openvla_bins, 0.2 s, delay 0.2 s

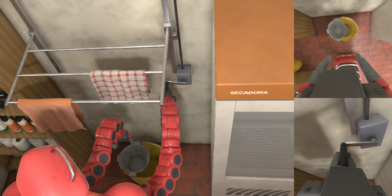R 99 -49 1667, -2 -49 87, 97 19 13, 22. L -124 256 1760, 16 53 83, 98 -1 -18, 80. Camera 2384, -16 -52 -84

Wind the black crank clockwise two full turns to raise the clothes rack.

151 118 107 127 146 118 50 128 128 128 128 128 128 255
